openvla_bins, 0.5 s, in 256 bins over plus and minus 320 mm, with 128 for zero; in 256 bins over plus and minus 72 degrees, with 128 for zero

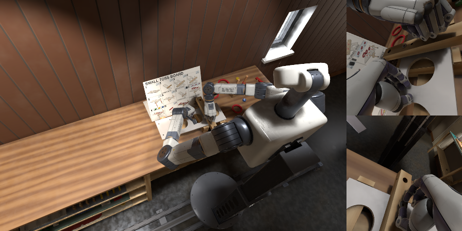R 251 17 1516, -5 54 84, 20 83 -52, 4, tips 18 32 106, 18 60 108, 7 43 68, -10 42 61, -22 40 55. L 110 12 1532, 0 47 88, -59 71 -38, 14, tips 15 -32 125, 21 -61 126, 4 -61 125, -13 -62 122, -27 -64 109. Base. Camera 1362, 6 -54 -84

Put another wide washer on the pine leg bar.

128 129 130 128 128 128 4 128 128 128 128 128 128 128 128 128 128 128 128 128 128 128 128 128 128 128 128 128 44 128 128 128 128 128 128 128 128 128 128 128 128 128 128 128 128 128 128
